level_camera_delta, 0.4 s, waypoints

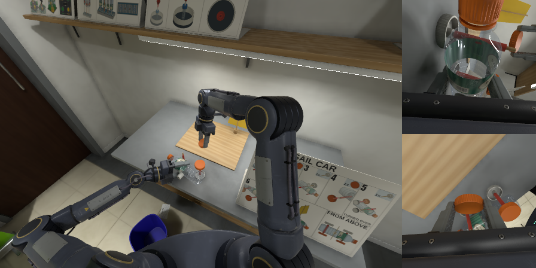R 11 544 477, -9 98 -19, 39 -14 -91, 47. L -70 627 380, 89 25 37, 18 -96 21, 57. Base. Camera 679, 0 72 70, 100 0 0

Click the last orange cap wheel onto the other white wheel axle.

R445499476493488532490 L500500500500500500490 B500500500
